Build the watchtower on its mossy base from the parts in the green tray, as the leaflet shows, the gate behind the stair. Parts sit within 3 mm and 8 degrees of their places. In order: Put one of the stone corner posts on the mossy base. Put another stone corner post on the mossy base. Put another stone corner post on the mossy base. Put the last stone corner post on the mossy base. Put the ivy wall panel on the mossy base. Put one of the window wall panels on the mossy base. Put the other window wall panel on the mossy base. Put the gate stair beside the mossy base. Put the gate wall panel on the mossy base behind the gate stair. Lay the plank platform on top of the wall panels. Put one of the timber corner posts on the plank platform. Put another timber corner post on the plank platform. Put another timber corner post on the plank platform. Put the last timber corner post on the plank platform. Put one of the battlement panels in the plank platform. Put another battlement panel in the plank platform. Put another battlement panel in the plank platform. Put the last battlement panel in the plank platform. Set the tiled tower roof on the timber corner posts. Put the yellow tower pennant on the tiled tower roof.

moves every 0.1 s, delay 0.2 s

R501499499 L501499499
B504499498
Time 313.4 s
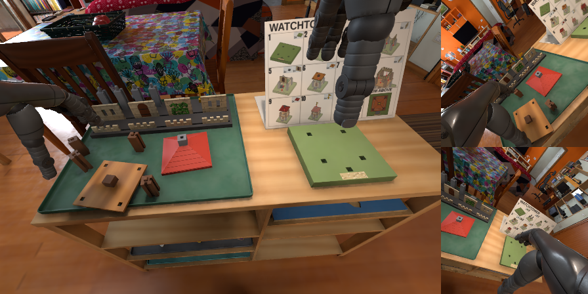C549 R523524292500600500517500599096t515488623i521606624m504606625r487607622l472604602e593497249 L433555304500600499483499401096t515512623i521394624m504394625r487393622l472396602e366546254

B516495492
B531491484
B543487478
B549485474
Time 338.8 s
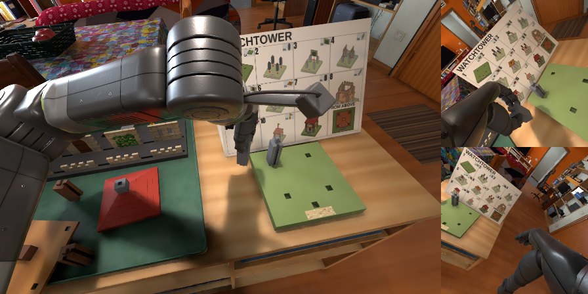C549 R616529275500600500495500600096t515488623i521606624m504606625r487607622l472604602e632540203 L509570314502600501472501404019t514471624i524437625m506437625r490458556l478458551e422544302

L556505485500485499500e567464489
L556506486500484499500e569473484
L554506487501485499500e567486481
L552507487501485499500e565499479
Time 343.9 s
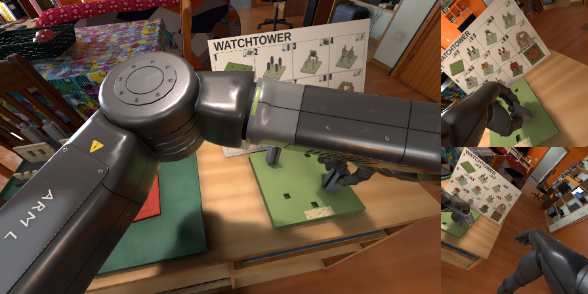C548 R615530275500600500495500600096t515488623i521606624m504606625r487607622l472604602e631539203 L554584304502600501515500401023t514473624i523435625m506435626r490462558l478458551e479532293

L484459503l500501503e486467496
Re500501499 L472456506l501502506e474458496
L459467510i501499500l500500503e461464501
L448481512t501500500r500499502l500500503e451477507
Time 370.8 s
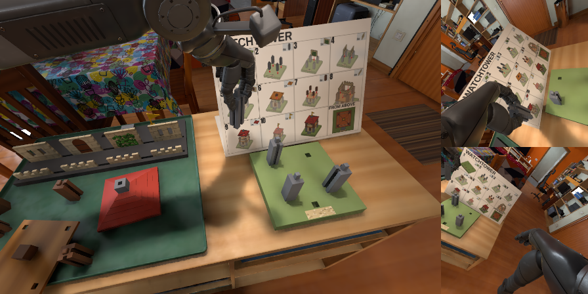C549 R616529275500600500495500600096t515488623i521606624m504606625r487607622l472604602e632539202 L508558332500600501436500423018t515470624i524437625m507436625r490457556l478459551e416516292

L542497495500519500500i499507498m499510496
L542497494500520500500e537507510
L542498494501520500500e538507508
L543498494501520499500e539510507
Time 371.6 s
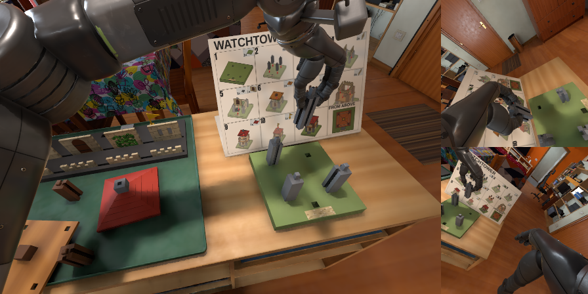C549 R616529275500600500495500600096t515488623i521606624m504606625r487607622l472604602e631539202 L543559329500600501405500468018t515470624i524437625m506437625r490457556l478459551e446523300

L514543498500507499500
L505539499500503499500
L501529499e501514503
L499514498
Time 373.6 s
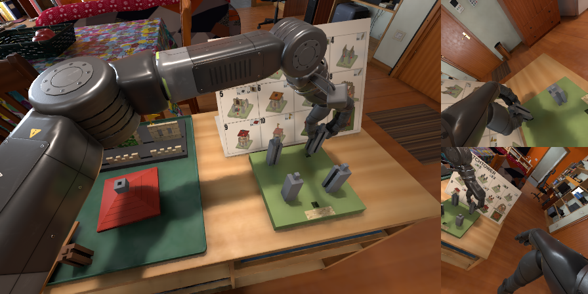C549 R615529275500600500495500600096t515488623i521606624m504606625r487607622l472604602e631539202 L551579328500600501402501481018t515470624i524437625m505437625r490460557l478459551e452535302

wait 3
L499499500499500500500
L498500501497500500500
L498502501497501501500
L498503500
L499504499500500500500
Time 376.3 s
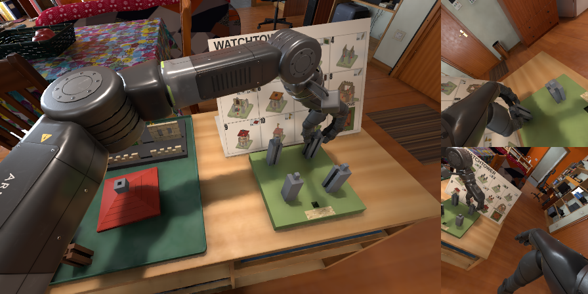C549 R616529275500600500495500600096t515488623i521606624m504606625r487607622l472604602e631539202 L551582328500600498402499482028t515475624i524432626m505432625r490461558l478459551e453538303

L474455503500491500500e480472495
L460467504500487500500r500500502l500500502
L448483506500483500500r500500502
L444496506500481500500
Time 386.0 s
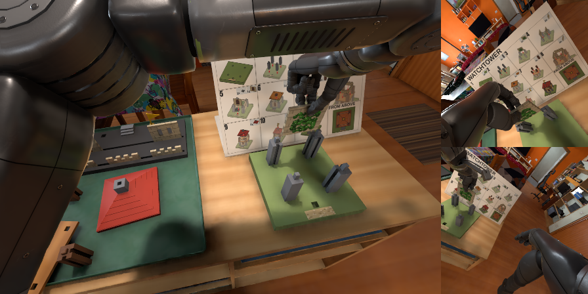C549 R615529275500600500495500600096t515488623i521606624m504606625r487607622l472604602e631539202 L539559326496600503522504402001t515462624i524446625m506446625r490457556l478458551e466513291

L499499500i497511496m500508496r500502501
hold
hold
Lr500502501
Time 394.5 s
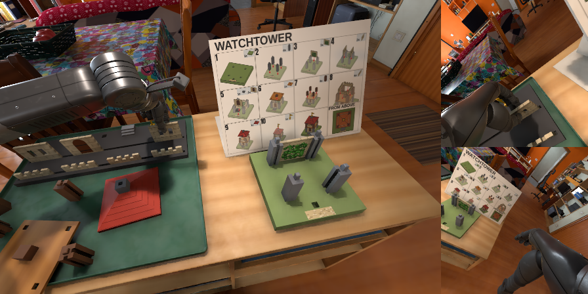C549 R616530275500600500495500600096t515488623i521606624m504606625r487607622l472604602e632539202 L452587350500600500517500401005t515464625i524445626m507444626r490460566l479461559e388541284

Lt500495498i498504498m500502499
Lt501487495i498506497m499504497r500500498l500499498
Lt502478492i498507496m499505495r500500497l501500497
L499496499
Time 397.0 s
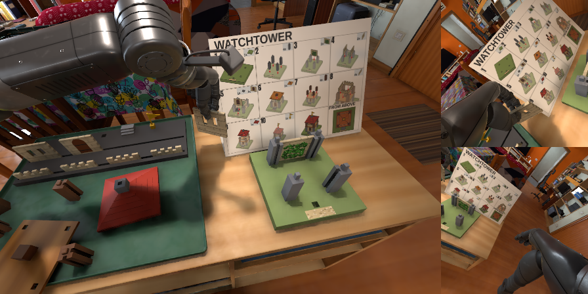C549 R616529275500600500495500600096t515488623i521606624m504606625r487607622l472604602e632539202 L490567337501600502463502407001t515462624i525447626m507446625r490458556l478459551e404530293

L546482483501520500500
L546481483502520500500
L546482483502520500500
L546481484502520499500
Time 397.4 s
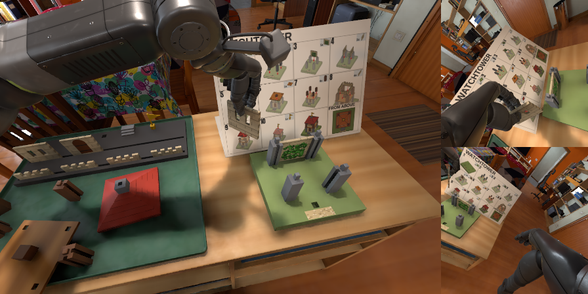C548 R616530275500600500495500600096t515488623i521606624m504606625r487607622l472604602e632539202 L509561331502600503438504422001t515462624i525447626m507446625r490458556l478459551e416527297

L546481483501520500500t504482494r500499499e538493504
L546482483501520500500
L546484482502520500500
L545488483502519500500
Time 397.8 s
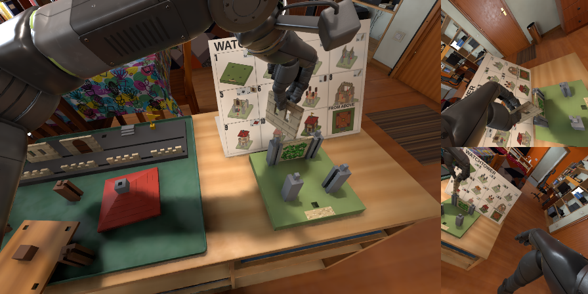C549 R616529275500600500495500600096t515488623i521606624m504606625r487607622l472604602e631539202 L529553324502600505418505443001t515462624i525447626m507446625r490458556l478459551e431524300

L540504484502517500500
L534519487501515500500
L520526492501509499500e516515503
L508523496500504499500e506512503
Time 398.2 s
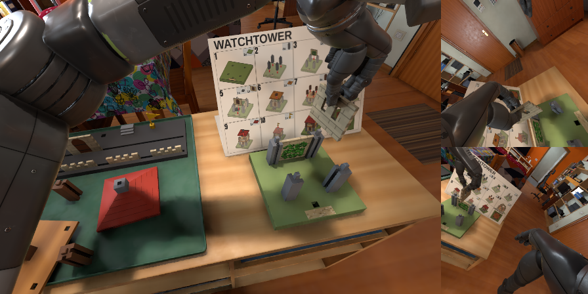C549 R616529275500600500495500600096t515488623i521606624m504606625r487607622l472604602e631539202 L549551317503600506405505469001t515462624i525447626m507446625r490457556l478459551e450526300

L500514498e500507502
hold
hold
hold
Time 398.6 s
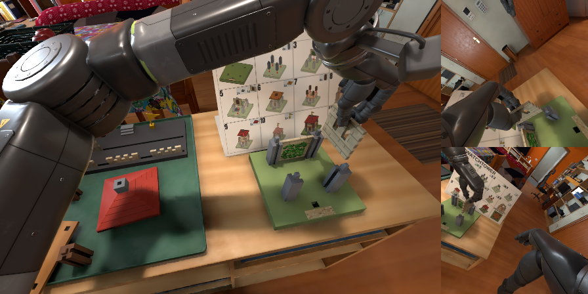C549 R615529275500600500495500600096t515488623i521606624m504606625r487607622l472604602e631539202 L553559315504600506403505475001t515462624i525447626m507446625r490457556l478459551e451529301

L499499500
Lt504482493r499502501
hold
hold
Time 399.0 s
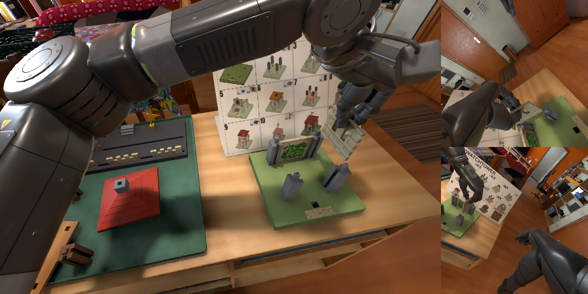C549 R615529275500600500495500600096t515488623i521606624m504606625r487607622l472604602e631539202 L553560315504600506403505475001t515462624i525447626m507446625r490457556l478459551e451530301

Lr500502501
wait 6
L499500499501501500500
L499501499501502501500
L499505499
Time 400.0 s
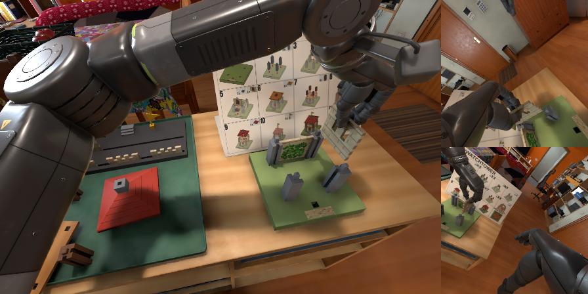C549 R615529275500600500495500600096t515488623i521606624m504606625r487607622l472604602e631539202 L553560316504600507403505475001t515462624i525447626m507446625r490461557l478459551e451530301

L499508499500501500500
L498510499
L498510499
L499506499
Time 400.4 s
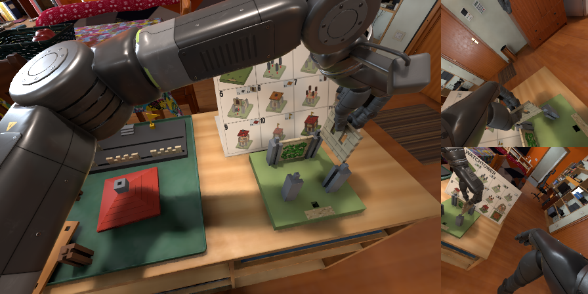C549 R615529275500600500495500600096t515488623i521606624m504606625r487607622l472604602e631539202 L553562316503600507403505477001t515462624i525447626m507446625r490461557l478459551e451531301

L499502499
hold
hold
hold
L499510500
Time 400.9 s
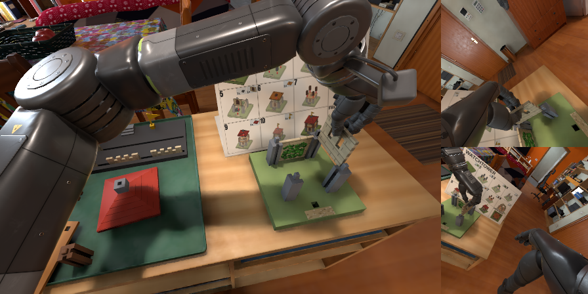C549 R615529275500600500495500600096t515488623i521606624m504606625r487607622l472604602e631539202 L553565315503600507403505477001t515462624i525447626m507446625r490461557l478459551e451533302

L499521499
L499531499
L499531499e499514503
L499530499
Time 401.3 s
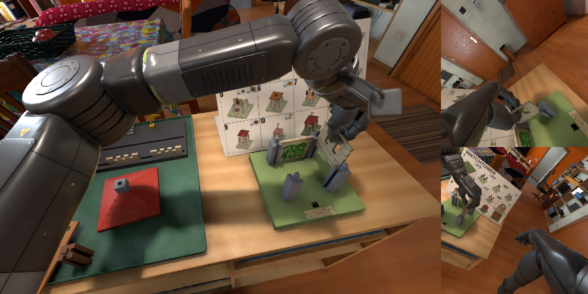C549 R615529275500600500495500600096t515488623i521606624m504606625r487607622l472604602e631539202 L553571315503600507403505477001t515462624i525447626m507446625r490461557l478459551e450535302

L499522499
L499512499
hold
hold
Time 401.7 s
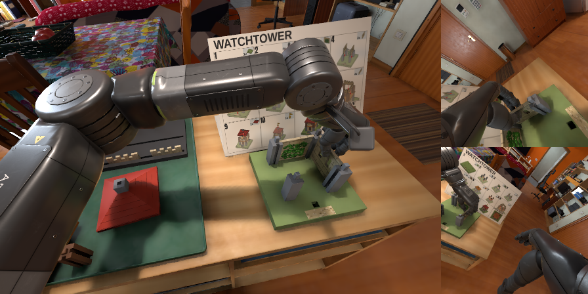C549 R615529275500600500495500600096t515488623i521606624m504606625r487607622l472604602e631539202 L553582315503600507403505477001t515462624i525447626m507446625r490461557l478459551e449540303

hold
Lt502491497i498506498m500505498r500501501
Lt499500500i500501500m500501500r500500501
L499497499t500501500i500499500m500499500r500499500
Lt500501500i500498500m500498500r500499499
L499497499t500501499i500498499m500497499
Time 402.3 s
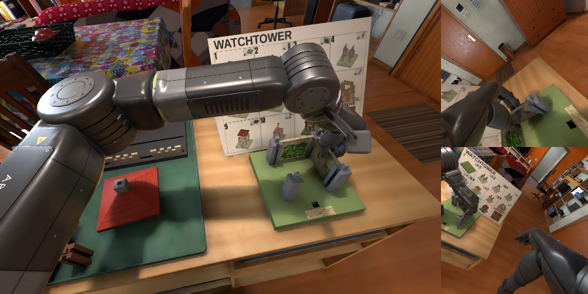C549 R615529275500600500495500600096t515488623i521606624m504606625r487607622l472604602e631539202 L553582315503600507403505477002t515463624i525447626m507446626r490461558l478459551e449541303

L498495500t500502500i500497500m500497500
L496484500500499500500t500508500i500490500m500492500r500500503l500500502
L491473500500498500500i499490500r500501504l500501503
L477466501500495500500t500505500i499493500m499494500r500500507l501502506
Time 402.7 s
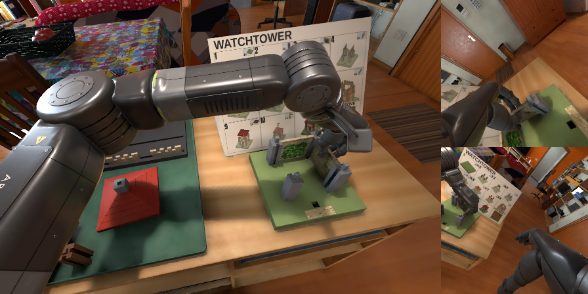C549 R615529275500600500495500600096t515488623i521606624m504606625r487607622l472604602e631539202 L553581315503600507403505477007t515465624i525444626m507443625r490460557l478459551e449541303

L462468503499492500500t500501500r500499504e469482498
L450478505499489499500r500500503l500500503e456486497
L444490505499488499500r500500502l500500502e449492495
L442500505499487500500r500500502l500500502
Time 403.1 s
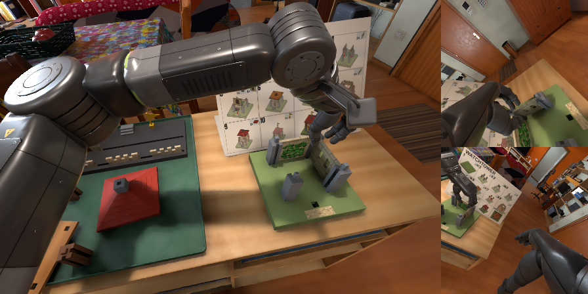C549 R615529275500600500495500600096t515488623i521606624m504606625r487607622l472604602e631539202 L542569317503600507405505469022t515472624i524435626m506435626r490460564l479461557e437533303

L442501505499487500500
L442502505499487500500r500499501
L442502505499487500500
L443502505499487500500e454503481
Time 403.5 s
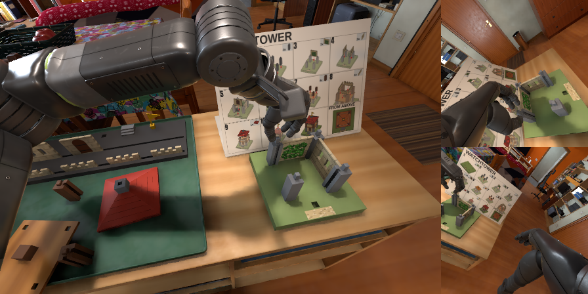C549 R616529275500600500495500600096t515488623i521606624m504606625r487607622l472604602e631539202 L522569319503600506411506454021t515471624i524435626m506435626r490460565l479460559e421533300

L442502505499487500500e455504478
L441502505498487500500e456505475
L443503505498487500500e460507474
L443501506499487500500e461508471
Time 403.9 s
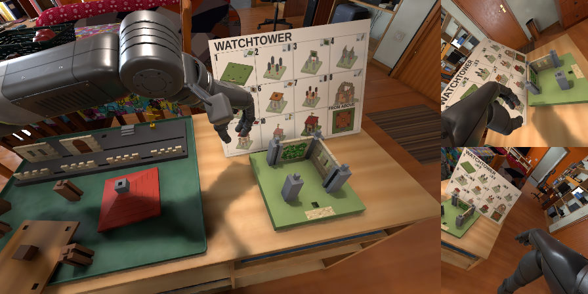C549 R616529275500600500495500600096t515488623i521606624m504606625r487607622l472604602e632539202 L495570321503600506423506436021t515471624i524435626m506435626r490460566l479460559e396536290

L442502505499487501500e463509469
L442502505499488501500e467509468
L443502505499488500500e469509466
L442502506499487500500e470510464
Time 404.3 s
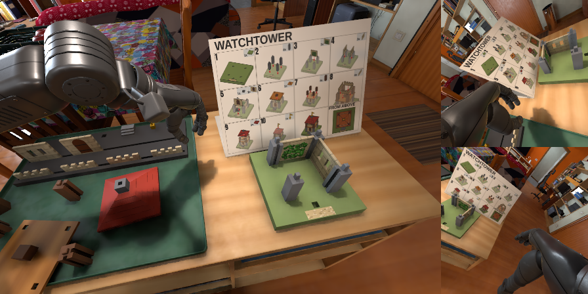C549 R616529275500600500495500600096t515488623i521606624m504606625r487607622l472604602e632539202 L475571324502600504435505424021t515471624i524435626m506435626r490460566l479460559e384539280

L442502505499487500500e475510465
L443502505499487500500e479508466
L442502505499487500500
L442502505499487501500
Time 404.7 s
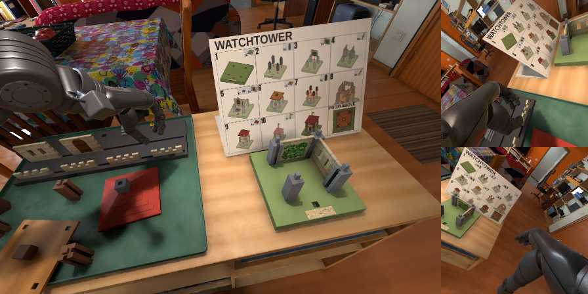C549 R616529275500600500495500600096t515488623i521606624m504606625r487607622l472604602e632539202 L452572326502600503449504414021t515471624i524435626m506435626r490460566l479460559e371543266

L443503505499487501500
L443502506500487500500
L443502505500487500500
L443502505499487501500
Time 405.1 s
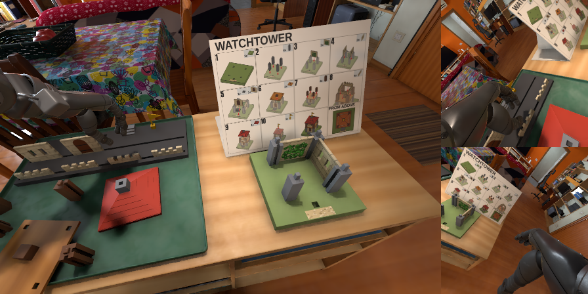C548 R616529275500600500495500600096t515488623i521606624m504606625r487607622l472604602e632539202 L425574329501600502468502405021t515471624i524435626m506435626r490460566l479460559e363548249

L443502505499487501500
L443502506500487501500
L443502505500487500500
L442502505499486500500
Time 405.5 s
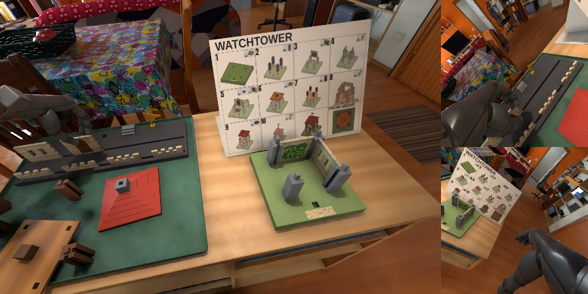C548 R616529275500600500495500600096t515488623i521606624m504606625r487607622l472604602e632539202 L405575331501600501484501401021t515471624i524435626m506435626r490460566l479460559e361550242

L443502505499487501500
L445503505500487501500
L450505504500488501500
L461507503500491501500
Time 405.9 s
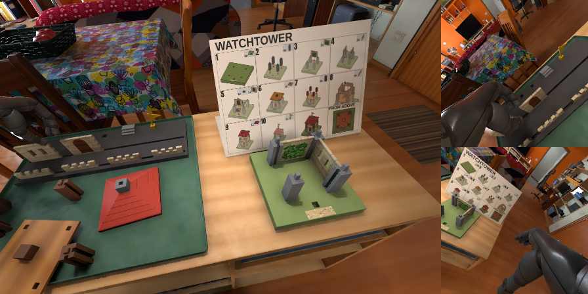C548 R616529275500600500495500600096t515488623i521606624m504606625r487607622l472604602e632539202 L378577334500600500505500400021t515471624i524435626m506435626r490460566l479460559e360550236

L473508502500494501500
L487506500
hold
hold
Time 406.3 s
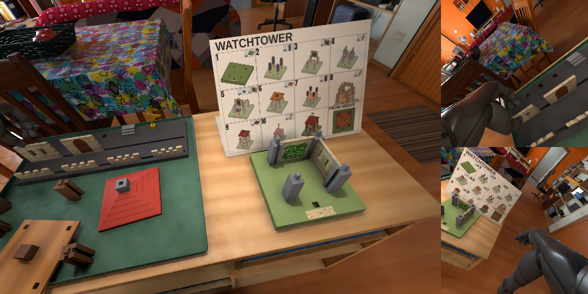C548 R616529275500600500495500600096t515488623i521606624m504606625r487607622l472604602e632539202 L364580335500600499516500401021t515471624i524435626m506435626r490460566l479460559e360550236

hold
hold
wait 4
L501498500
hold
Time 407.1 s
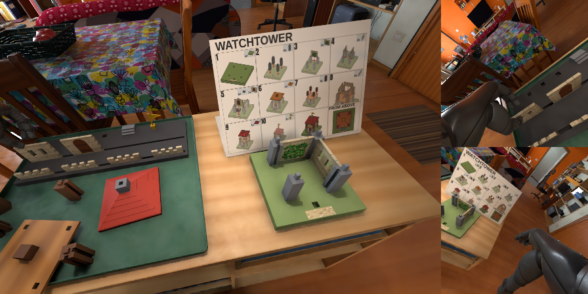C548 R616529275500600500495500600096t515488623i521606624m504606625r487607622l472604602e632539202 L363580335499600500517500401021t515471624i524435626m506435626r490460566l479460559e360551236

L501499499
L501499499
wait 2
L500506499
L501514498500500499500
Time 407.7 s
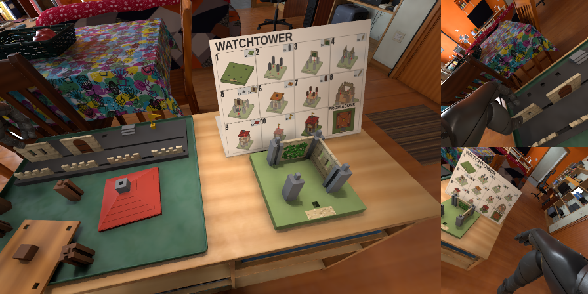C548 R616529275500600500495500600096t515488623i521606624m504606625r487607622l472604602e632539202 L364580335499600500517500401021t515471624i524435626m506435626r490460566l479460559e360551236

L500517498
L500514499
L500508499
hold
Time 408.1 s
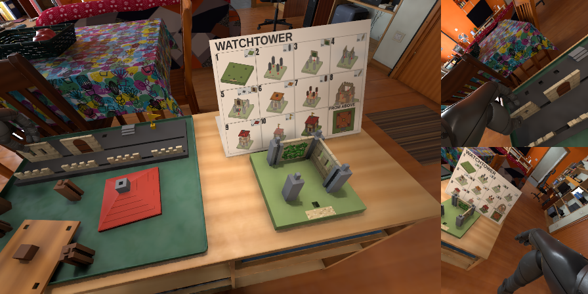C548 R616529275500600500495500600096t515488623i521606624m504606625r487607622l472604602e632539202 L364585335500600500517500401021t515471624i524435626m506435626r490460566l479460559e360551235

hold
hold
Lt500495500i500507500m500505500
hold
Lt500495500i500507500m500505500
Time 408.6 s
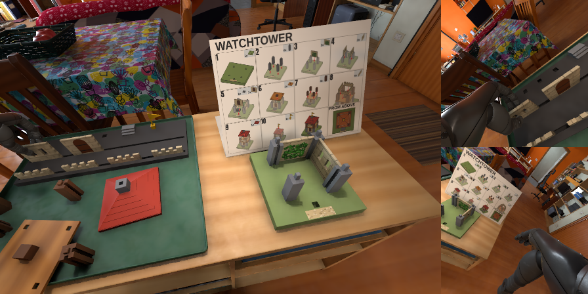C548 R616529275500600500495500600096t515488623i521606624m504606625r487607622l472604602e632539202 L364587335500600500517500401021t515471624i524435626m506435626r490460566l479460559e360551234

Lt500495500i500507499m500506500
Lt500495500i500507500m500505500
Lt500495500i500507500m500506500
Lt500500499i499501500m500506500
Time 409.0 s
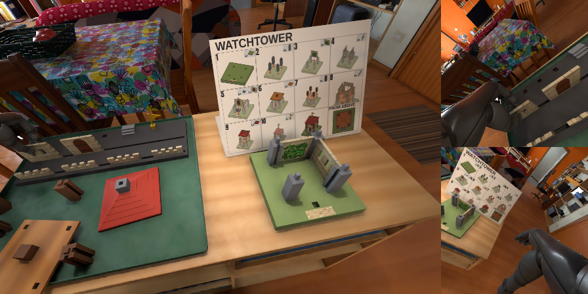C548 R616529275500600500495500600096t515488623i521606624m504606625r487607622l472604602e632539202 L364587335500600500517500401007t515465625i524444626m506442626r490460566l479460559e360551234

Lt500497499i499504498m500501499
Lt501490497i498506498m500502498r500500499
Lt502482494i498509496m500504496r500500497l500500497
Lt502479492i497511496m500507496
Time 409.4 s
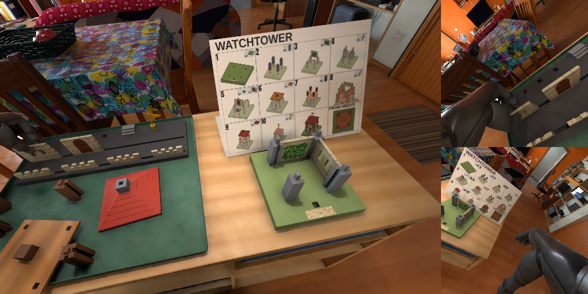C549 R616529275500600500495500600096t515488623i521606624m504606625r487607622l472604602e632539202 L364587335500600500517500401003t515464625i524447626m506446625r490460566l479460559e360551234

Lr500500497l501500497
L500495499t502481493i497512496r500500497l501499498
L500490499l501499498
L501486499i497512495r500500497l500499498
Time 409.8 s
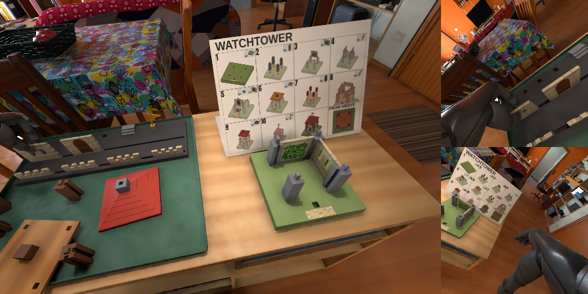C549 R616529275500600500495500600096t515488623i521606624m504606625r487607622l472604602e632539202 L364587335500600500517500401001t515462624i524447626m507446624r490460563l479460556e360551234

L501485499
L500488499r500499497l500500498
hold
Li497510496m499508496r500499498l500499498
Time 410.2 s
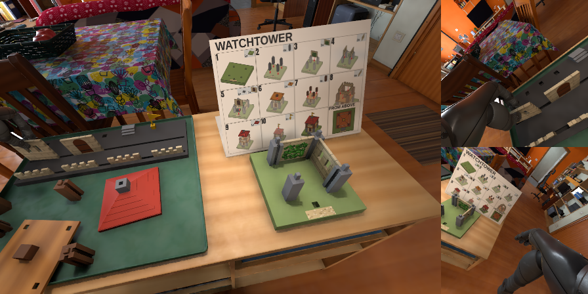C548 R616529275500600500495500600096t515488623i521606624m504606625r487607622l472604602e632539202 L364582335500600500517500401001t515463624i525448626m507446625r490460560l479459554e360551235

hold
Lr500499498
L503497499
L513491498501503500500
L526484496501506500500t503481493r499498499l500500499
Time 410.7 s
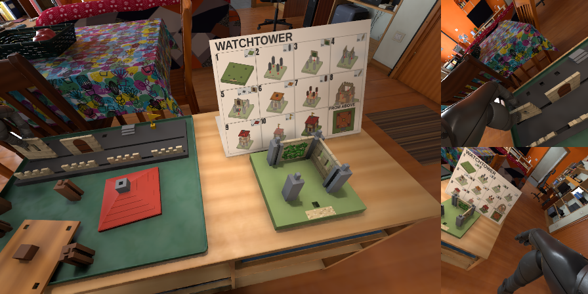C548 R616529275500600500495500600096t515488623i521606624m504606625r487607622l472604602e632539202 L364582335500600500517500401001t515463624i525448626m507445625r490458557l478458552e360550235

L541483493500510500500
L552486492500513500500
L558489491500514500500
L558490491500514499500
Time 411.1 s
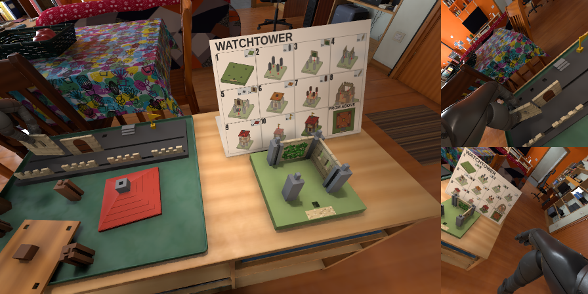C548 R616529275500600500495500600096t515488623i521606624m504606625r487607622l472604602e632539202 L376577333500600500506500400001t515462624i525448626m507445625r490457556l478458551e360550235

L559491491500515499500
L558492491500515499500
L558492491500515500500t504481493
L557491491500514500500
